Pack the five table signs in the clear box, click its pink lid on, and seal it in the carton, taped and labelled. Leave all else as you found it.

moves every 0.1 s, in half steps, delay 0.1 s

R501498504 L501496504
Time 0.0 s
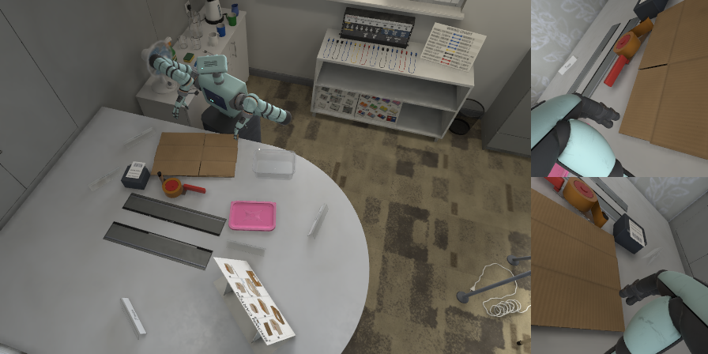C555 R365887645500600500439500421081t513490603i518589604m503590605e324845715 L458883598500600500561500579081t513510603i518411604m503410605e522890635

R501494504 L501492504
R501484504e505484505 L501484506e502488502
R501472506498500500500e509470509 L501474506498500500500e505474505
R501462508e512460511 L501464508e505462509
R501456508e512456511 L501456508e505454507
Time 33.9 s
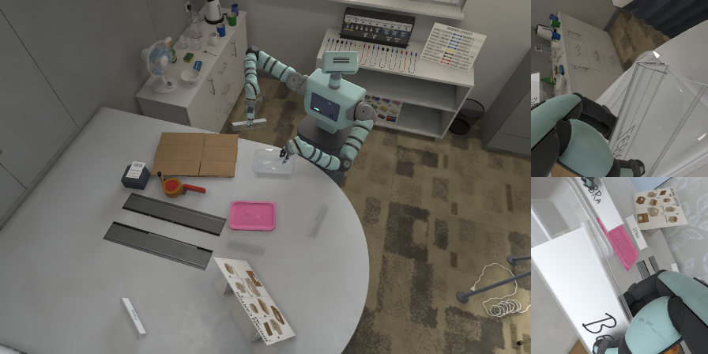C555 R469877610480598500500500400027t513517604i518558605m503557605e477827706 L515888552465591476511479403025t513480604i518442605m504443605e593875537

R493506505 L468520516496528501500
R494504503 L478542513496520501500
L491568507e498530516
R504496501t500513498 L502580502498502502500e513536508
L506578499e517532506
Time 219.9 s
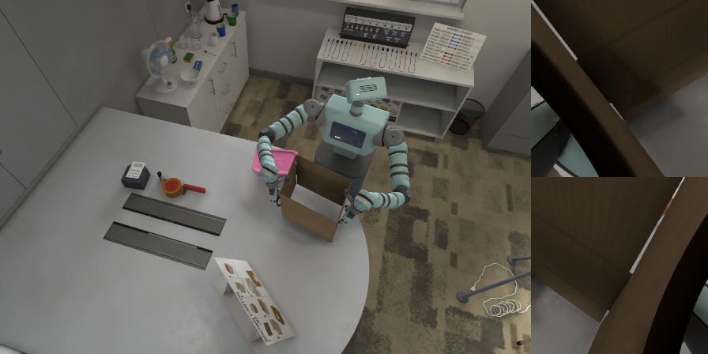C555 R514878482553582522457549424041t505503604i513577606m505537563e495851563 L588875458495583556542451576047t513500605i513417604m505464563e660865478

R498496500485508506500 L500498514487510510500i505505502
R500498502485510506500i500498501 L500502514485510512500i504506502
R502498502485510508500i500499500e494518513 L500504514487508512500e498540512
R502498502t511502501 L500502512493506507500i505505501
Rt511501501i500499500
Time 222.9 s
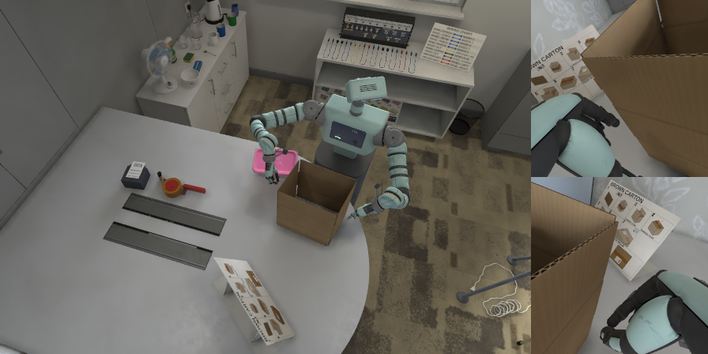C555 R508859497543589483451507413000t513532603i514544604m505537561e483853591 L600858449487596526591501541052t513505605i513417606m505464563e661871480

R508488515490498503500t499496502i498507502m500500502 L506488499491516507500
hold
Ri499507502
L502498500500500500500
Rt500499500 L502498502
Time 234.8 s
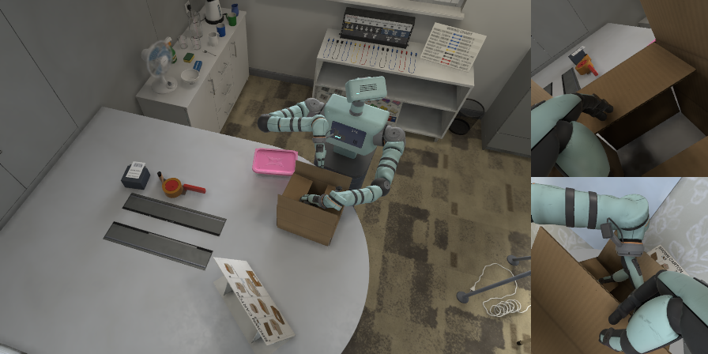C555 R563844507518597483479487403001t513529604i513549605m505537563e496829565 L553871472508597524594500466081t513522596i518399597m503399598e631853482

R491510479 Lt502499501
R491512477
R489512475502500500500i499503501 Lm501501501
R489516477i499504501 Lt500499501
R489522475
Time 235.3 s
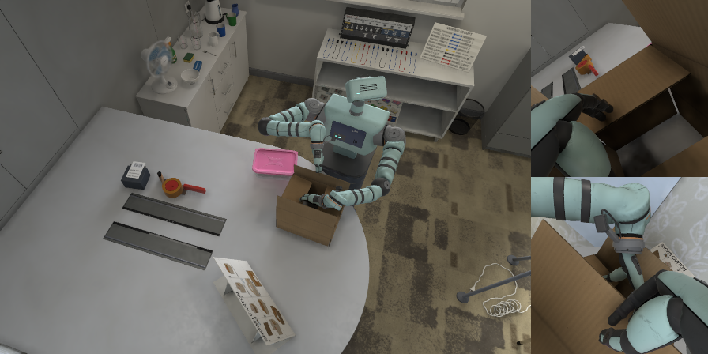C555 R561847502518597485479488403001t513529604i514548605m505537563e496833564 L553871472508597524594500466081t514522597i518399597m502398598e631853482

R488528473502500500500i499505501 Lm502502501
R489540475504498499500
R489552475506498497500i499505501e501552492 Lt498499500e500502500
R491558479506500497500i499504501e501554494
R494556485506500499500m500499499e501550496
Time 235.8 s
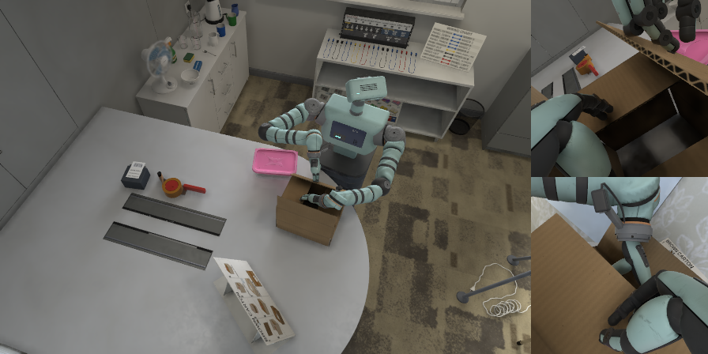C555 R557856495519597487480491402000t513529604i514547604m505537563e496842562 L553871472508597524594500466081t513522597i518399597m504399599e631852482

R499552492i498509502e500542500
R500546498502500500500i498510502 L504494501
R502528502 L504454501t499499501m499501500
R502512502502500500500i499508502 L504416501500498500500
Ri500498500 L504408497500494500500
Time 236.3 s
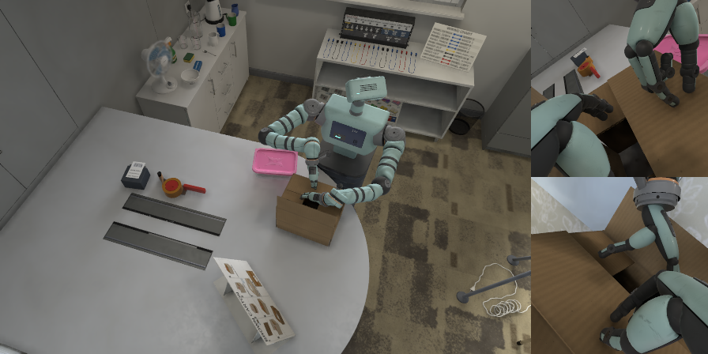C555 R556866493519598489480493402003t513530604i512555606m505536562e496850562 L553861472508597524594500467081t512521597i518399597m503400599e631846482

Rt499498501i500496500 L505418493502488498500t501500500m500499500
Ri501495499 L508442487501480496500
Rt499497501i501495499 L512462482501472496500
Ri500498499 L513474480501466494500
L515480478501464494500
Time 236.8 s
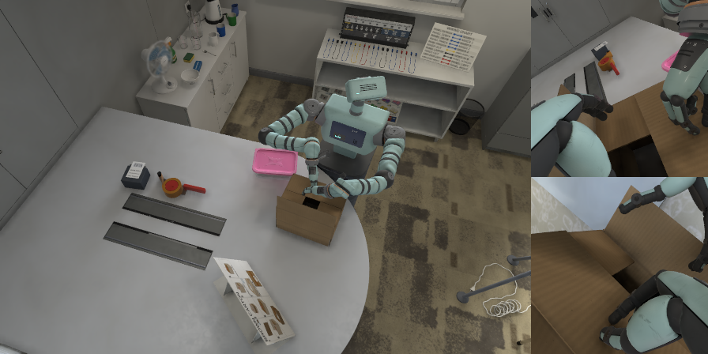C555 R556866493519598489480493402000t513530604i513549605m505536562e496850562 L555847468507596527599496488081t513521597i518399597m503399599e633836482

Rt499496501i500501500 L513482478501464494500
L513482478501464494500
Rt499496501 L513482478501464494500
L513482478501464494500
Rt499495501 L513482480501464494500
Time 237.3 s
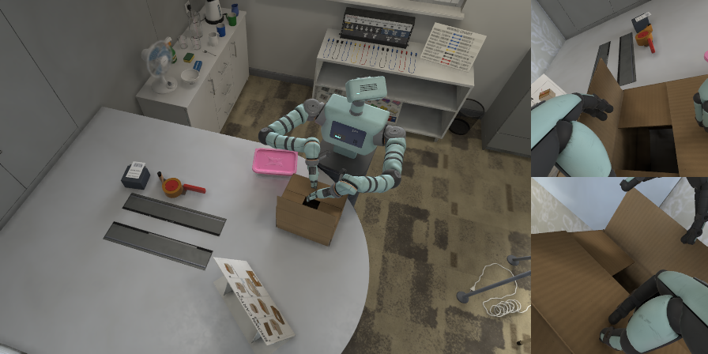C555 R557866493519598490480493402001t513530604i513550605m505536562e496850562 L558843462503595530598491520081t513521597i518399597m503399599e638833481

L511482480501464494500
L511482480501466494500
L513482478501466494500
L513480478501464494500
Rt498495501 L513482478501464494500
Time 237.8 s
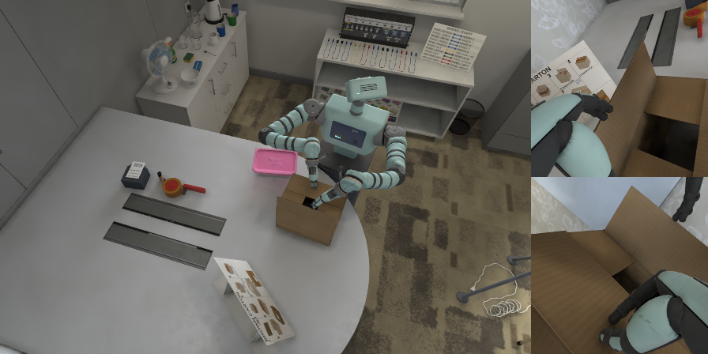C555 R557866493519598490480493402001t513529604i513550605m505536562e496850562 L561838457498595532585485551081t513521597i518399597m504400599e641827481

L512488482501466494500
L510498485501472496500
Rt498495501 L507518493500482498500
L506536503500492498500
L510534517
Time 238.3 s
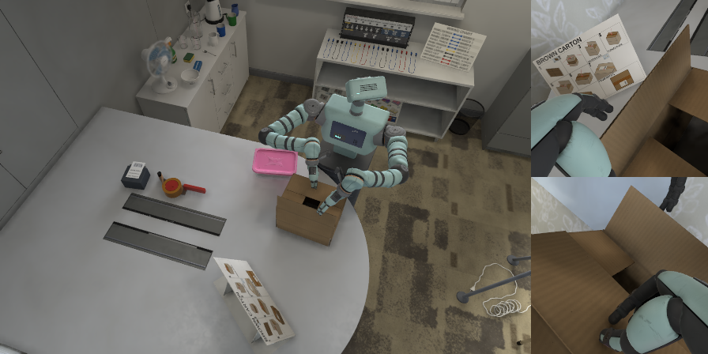C555 R557866493519598490480493402001t513529604i513550605m505536562e496850562 L564841453494595532568481571081t513521597i518399597m504399599e645826480

Rt498495501 L514522528500498500500
Rt498495501 L517514534498498502500
L517512534496500503500
L517516534496500503500i500503502
L515520534498500502500
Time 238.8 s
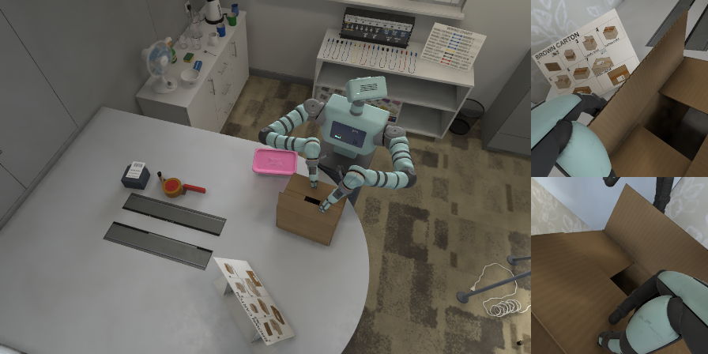C555 R557866493519598490480494402005t513525605i513550605m505536562e496850562 L567846460492595529567484572081t513521597i518396595m504398598e653828478

Rt498500500 L513526533499500504500i500506503
R500508500t498503500 L512532531497498505500m500503501
Rt498505500 L514540530496498503500i500508504
Rt497506499 L512546529496500503500m500504502
Rt497507499 L509554523497498505500i499508505m499505502
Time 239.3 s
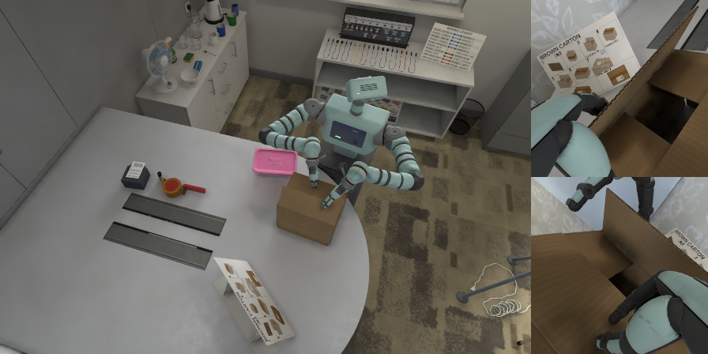C555 R557866494519598490480494402007t513524606i513550605m505536562e496850562 L571854468486596523566492574081t513522597i519397596m504397597e663833477

Rt497506499 L506560513495498505500i498507504
L501560504494498503500
L498554498496498503500
L498534498500498502500i499501500m499503502
Rt499496500 Li500497498
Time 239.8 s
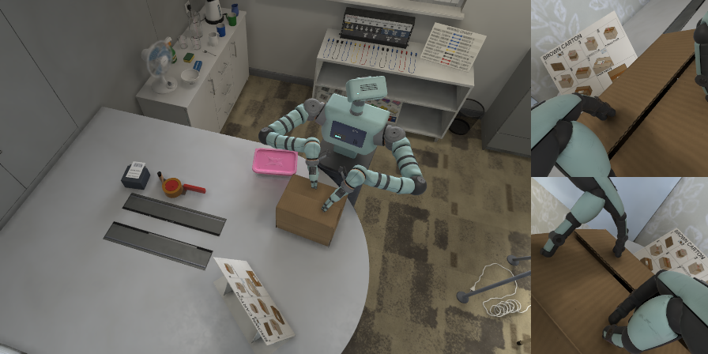C555 R557866493519598490480493402000t512534604i513550605m505536562e496850562 L572867471479597516565502576081t513521597i517405600m504400598e669842476

Rt499495501 Li501495498m498502502
Rt500494501 Li501496498
Rt500493501
R502498502t500492502 L500496498i500499499m498502501
R502462502t500491502 L500460498
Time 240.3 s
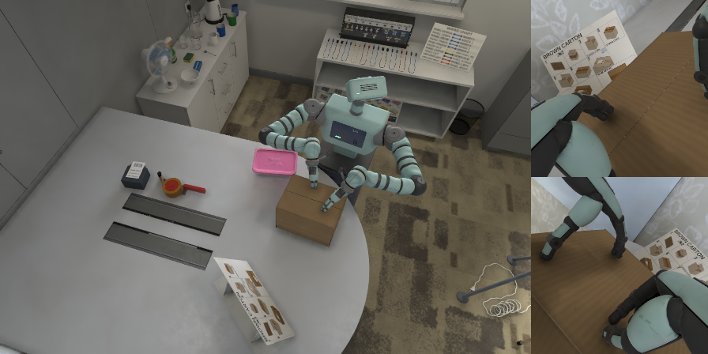C555 R557866493519598490480493402000t512533603i513550605m505536562e496850562 L572867471479597516565501576081t513521597i518400598m504400599e669842476

R500424500t500492502 L500420498
R498412498497500496500t500499501i499502501 L504408497
R498416498497500492500t501499500i499505501 L509414495500498498500t500499501i500502502m500503502
R491436495496500484500t501495499i499509500e502488500 L517436490500494500500t500492505i500508505m501508505
R484456488493500477500t501489499i500514499 L522460483500492500500t500488506i500512507m501511505
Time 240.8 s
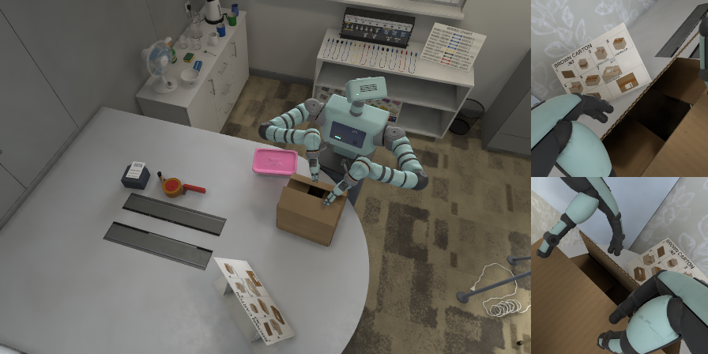C555 R556847492523597488480493402006t512525605i513552606m505536562e497838562 L573848469480597516564500577081t513521598i518400598m502402601e667831478

R479472481490500471500t500484500i500517500 L525480472500492500500i500513506m501512504
R474482475489502467500t500482500i500518500 L528492468500490502500t500490503i500513503m500511501
R474488473489502465500t500481500i500518500 L530496468500490502500t500489502i500511502m500511501
R476488475489500465500t500483500i500514500 L530494468500490500500t500492501i500510500m500512500
R477486477489500467500t500485498i500514498 L532494467502490500500t500496500i500512500m500512500
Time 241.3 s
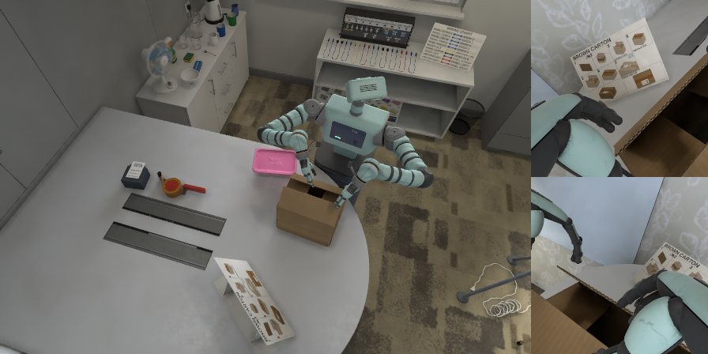C555 R550841485550584480477491403043t513501605i513578606m505536562e495847564 L580844460478596515557500582071t513503605i518420605m503420605e673829479

R477486477489502467500 L532496469500490500500t500497500i500511500m500511500
R477488477489502465500e508552499 L532496469500490500500t500493500i500505500m500505500
R477488477487502465500 L530494470500490500500t500488500i500504500m500503500
R476488475487502465500 L530494470500490500500t500497500
R476488475489502465500 L530496468500490500500t500489500i500510499m500506499
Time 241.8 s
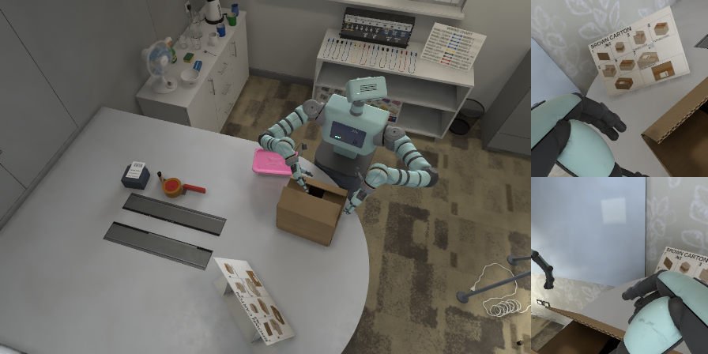C555 R544837476576558472473490404060t513490603i513589604m505536562e496862565 L590843450476596514548500588048t513493605i517432605m503432605e679829480

R476488475489502465500 L530496468500488502500t500497500i500501500m500501500
R476488475489502467500 L532494469500488502500t500496500i500498500
R479488477489500467500 L532494469500490500500
R481488476489500465500 L530494470500490500500
R481488476489502465500 L530494470500490500500
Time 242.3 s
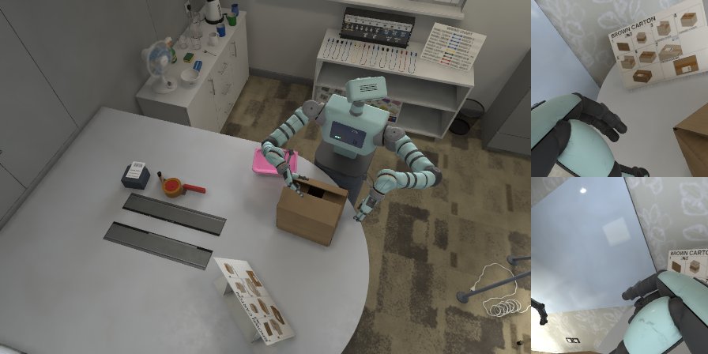C555 R538833469590531468469490405061t513489603i513589604m505536562e500869563 L597843441474596512539499592042t513488605i518433605m503434605e683829481

R479488477489502465500 L530496470500490500500
R478488475489502465500 L530496470500490500500
R478488475489502465500 L530494470500490500500
R479488477489502465500 L530494470500490502500
R481488476489502465500 L530496470500490502500
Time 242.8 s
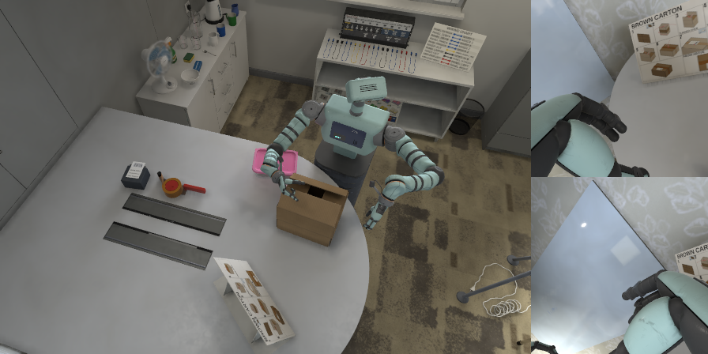C555 R531829461594493466465492407061t513489603i513589604m505536562e509877557 L606842430472595510530499596042t513488605i518433605m503433605e686829482

R480488474489502467500 L530496470500490500500
R480488474489502467500 L530494470500488500500
R481488476489502465500 L530494470500488500500
R483488478489502467500 L526494472500490500500
R490490487493502481500 L516494486
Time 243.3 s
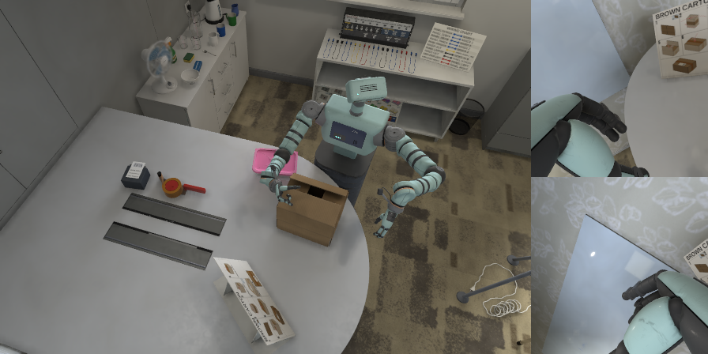C555 R525825453586461467462495408061t513489603i513589604m505536562e519880550 L615842421470595508520498598042t513488605i518433605m503433605e687830482

hold
R499496506500500498500 L499496504
hold
hold
hold
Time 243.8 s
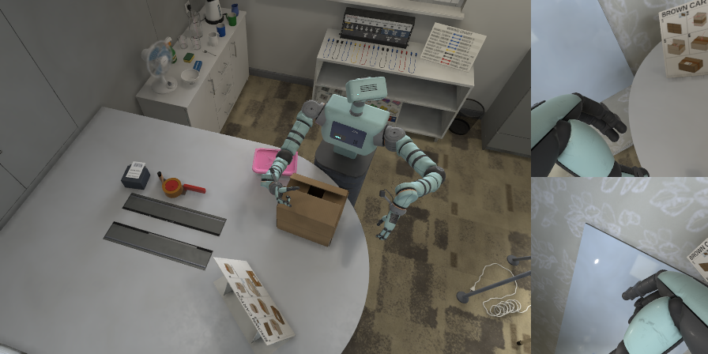C555 R525825452584458467462495408061t513489603i513589604m505536562e520880550 L615841420470595508519498598042t513488605i518433605m503433605e687830482

hold
hold
R499496506 L499496504
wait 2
R499498504
hold
Rt504501501i501502499m500500501
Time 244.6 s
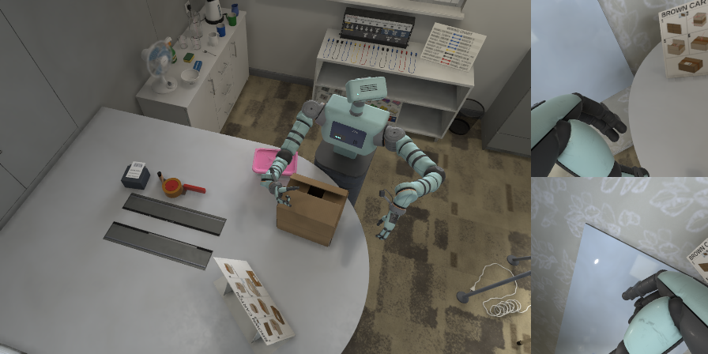C555 R525825452585458467462495408061t513489603i513589604m505536562e519880550 L615841420470595508519498598042t513488605i518433605m503433605e687829482

Rt527519502i502508497m500502515
Rt547545492i505521488m498523538
Rt545568475i508529480m498567537
Rt515575461i508523481m499584511
Rt487559466i505515486m501569484
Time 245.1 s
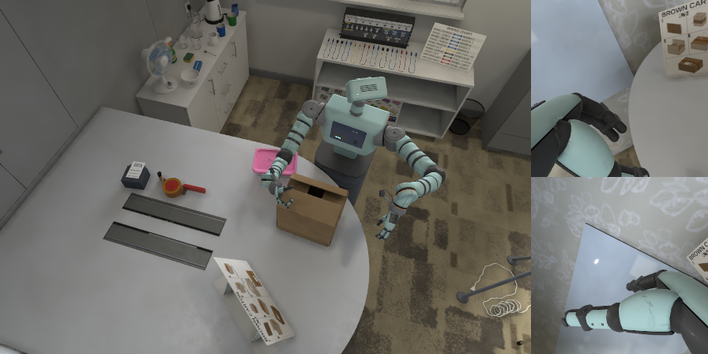C555 R525825452585458467462495408042t560528596i517607595m503560602e519880550 L615841420470595508519498598042t513488605i518433605m503433605e687829482

Ri502505494m501533480
Rt489511495i500500499m500510490
Rt495502500i499486509m500494504
Rt501498502i498466510m500472514
Rt503497502i498457503m501454510
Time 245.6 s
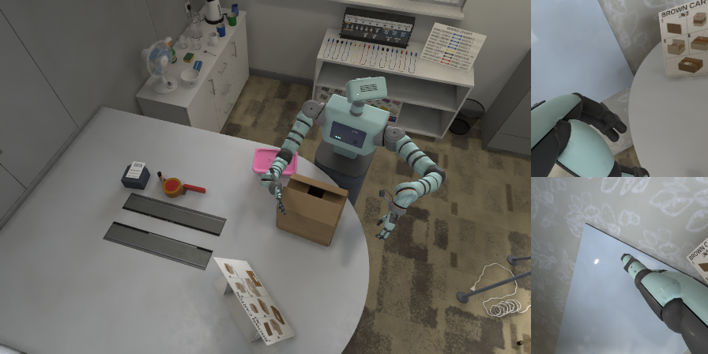C555 R525825452585458467462495408018t549585564i521610591m503622591e519880550 L615841420470595508519498598042t513488605i518433605m503433605e687829482

Rt504496502i499467495m501458501
Rt504497501m500474495
Ri500494496
Rt501498501i500497498m500494497
Rm500497498
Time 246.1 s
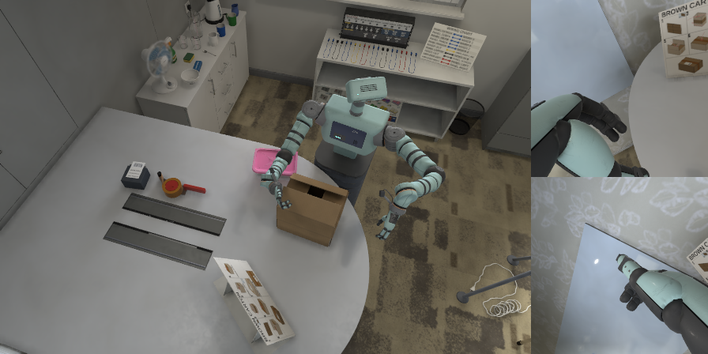C555 R525825452585458467462495408000t554581566i520569589m504573595e519880550 L615841420470595508519498598042t513488605i518433605m503433605e687829482

B498498500
B494493499
B489486498
B483478498
B476471497
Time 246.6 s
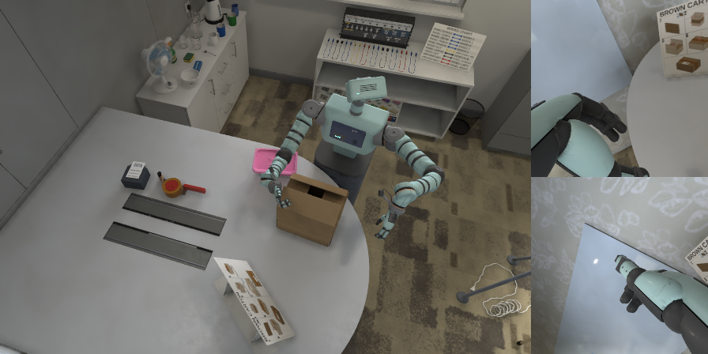C555 R524826455585458467462496408000t554580567i520567588m504571594e517880554 L614842422470595508519498598042t513488605i518433605m503433605e685829486

B471464496
B467459496
B464455496
B461452495
B459450495
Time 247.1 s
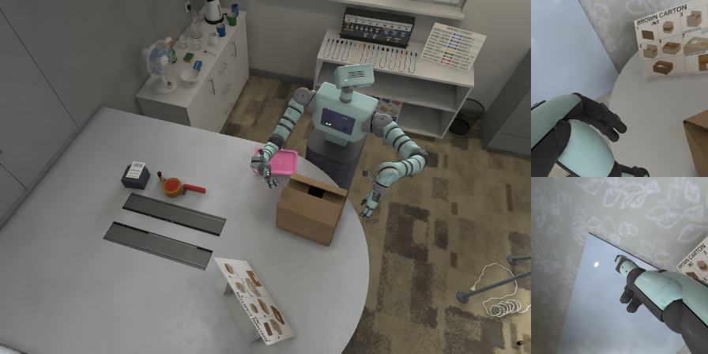C555 R509825486584458466460495408000t554580567i520567588m504571594e504880587 L599841452471595508521498598042t513488605i518433605m503433605e670829515

B458448495
B458448494
B459450494
B462453495
B465456496
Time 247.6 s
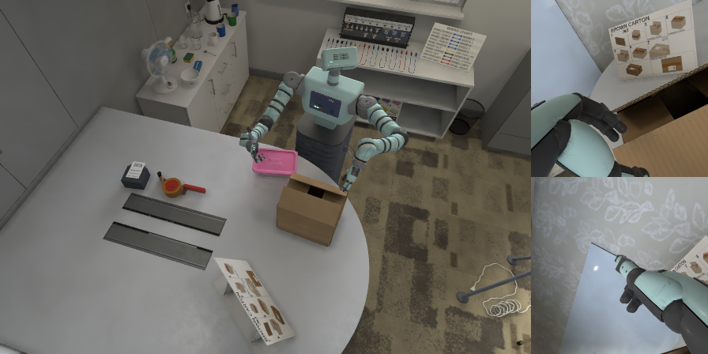C555 R494825519583458464458495409000t554580567i520567588m504571594e493880616 L583841483471595509523498597042t513488605i518433605m503433605e657829542

B468460496
B472466496
B478473497
B484480498
R507498495 B489487499
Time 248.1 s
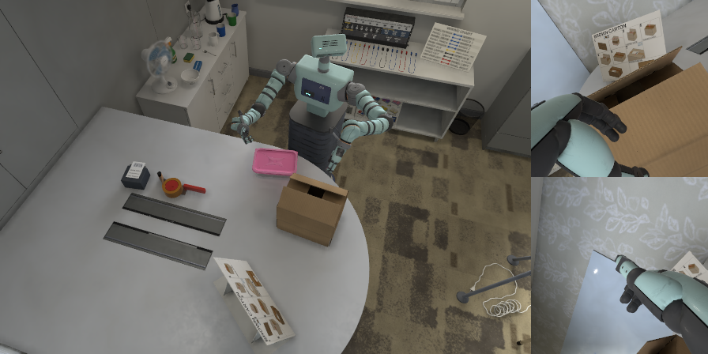C555 R481825547583457463457495410000t554580567i520567588m504571594e482879644 L570841510471595509524498597042t513488605i518433605m503433605e645830568

B495494500
B501496500
B504492500
B506486500
B508480499
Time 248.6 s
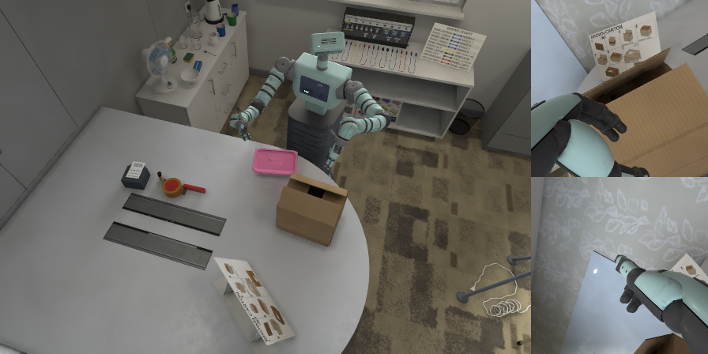C555 R481825548583458463457495410000t554580567i520567588m504571594e479879646 L569842511471595509524498597042t513488605i518433605m503433605e642830570

B510474499
B512467499
B514461499
B516457499
B518453499
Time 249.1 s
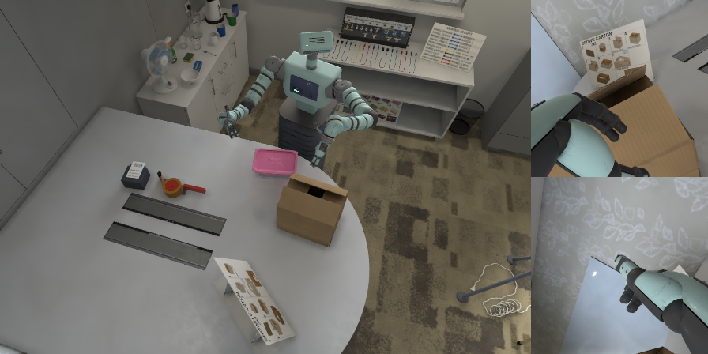C555 R462825553582458462456495410000t554580567i520567588m504571594e462880650 L550841516471595509525498597042t513488605i518433605m503433605e625829573

B520448499
B521444499
B522442499
B523439499
B523436499
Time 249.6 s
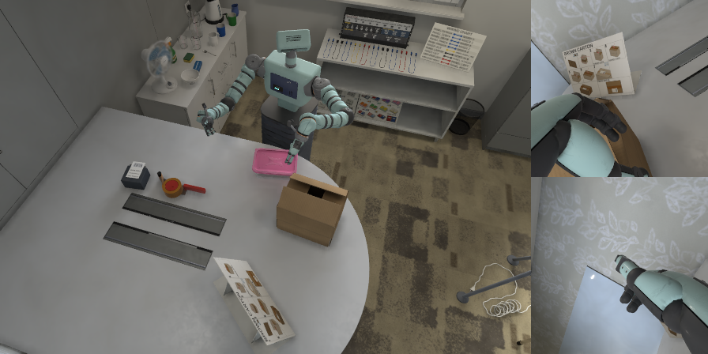C555 R427825559582458462456495410000t554580567i520567588m504571594e424880658 L515842521471595509525498597042t513488605i518433605m503433605e586829580

B524435498
B525434498
L500498502 B525434499
B524434499
B524435499
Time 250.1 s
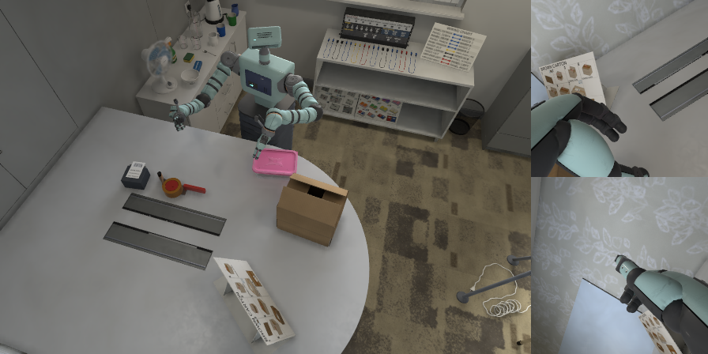C555 R392825567582458462456495410000t554580567i520567588m504571594e393880664 L479841528471595510526498597042t513488605i518433605m503433605e555830585

B524437499
B523439498
B521442498
B520445499
B519449499
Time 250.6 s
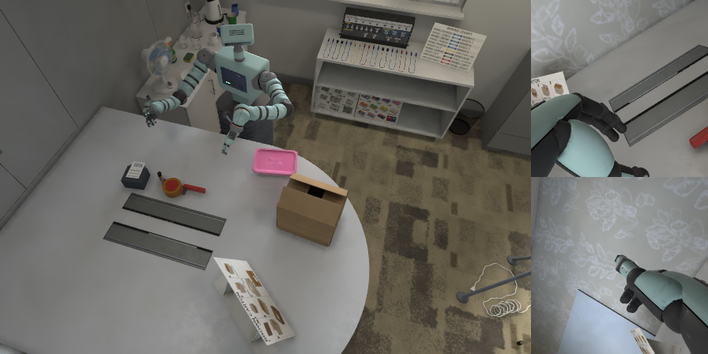C555 R350825575582458461455495411000t554580567i520567588m504571594e350880674 L438841537471595510526498596042t513488605i518433605m503433605e512829594

B518453499
B516458499
B514463499
B512468500
B510474500
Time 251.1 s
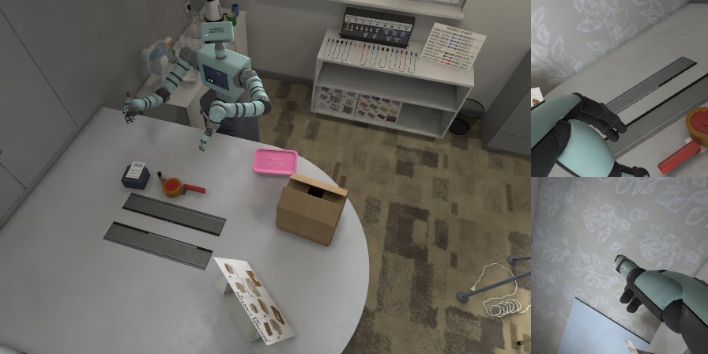C555 R326825581582458461455495411000t554580567i520567588m504571594e330880678 L414841541471595510527498596042t513488605i518433605m503433605e491829598

B507480499
B505486499
B503493500
hold
hold
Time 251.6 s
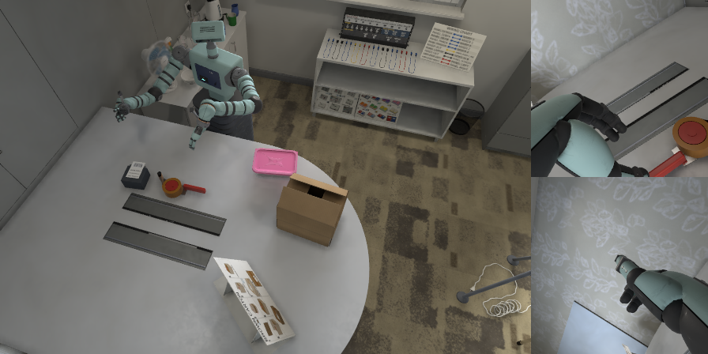C555 R316825583582457461455495411000t554580567i520567588m504571594e319880680 L403841544471595510527498596042t513488605i518433605m503433605e481829600

hold
hold
hold
hold
L497536496
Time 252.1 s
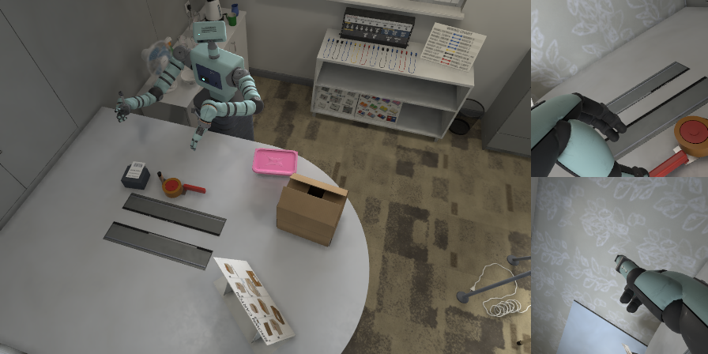C555 R317825582582458461455495411000t554580567i520567588m504571594e319880680 L405842543471595510527498596042t513488605i518433605m503433605e481830600

R501496506 L500578488
L504592483498498500500
L504592481
R501494506 L502592484
L500592486
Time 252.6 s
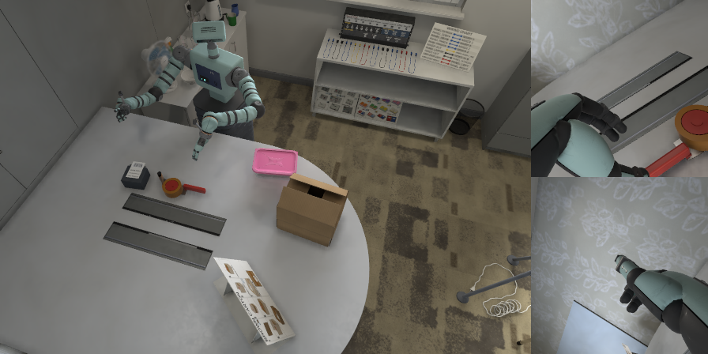C555 R317825583582458461455495411000t554580567i520567588m504571594e319880680 L405864539471595509526499597042t513488605i518433605m503433605e483841599

L498590486
R499496506 L500588486498498500500
L500590486
R501496506 L500584486
L501548494
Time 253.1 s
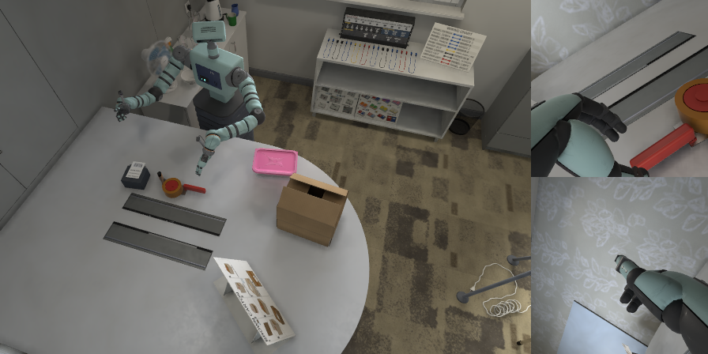C555 R317825583582458461455495411000t554580567i520567588m504571594e319880681 L405890533471595509525499597042t513488605i518433605m503433605e482853598

L502512500
L499498504498500500500
hold
hold
hold
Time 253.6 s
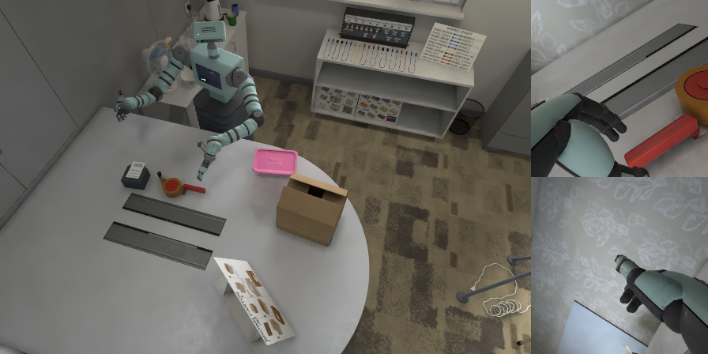C555 R317824583582458461455495411000t554580567i520567588m504571594e319880681 L405895533471595508525500597042t513488605i518433605m503433605e482855598

hold
L500524482
L499552462500500502500
L499560460
L499558466498500500500
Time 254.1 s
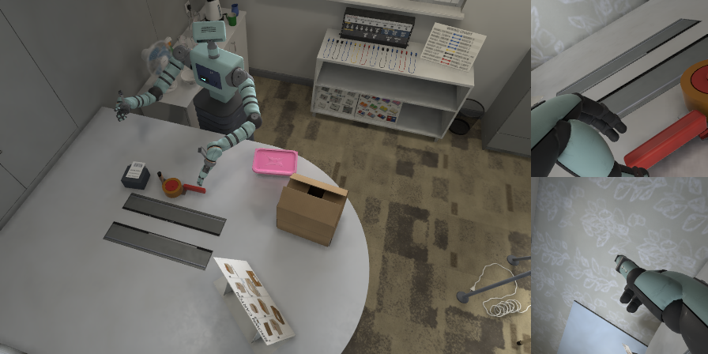C555 R317824583582458461455495411000t554580567i520567588m504571594e319880681 L404902527470595509526499597042t513488605i518433605m503433605e478858598

L501554480
L501550492498500500500
L500546500
L501542504
L501524504
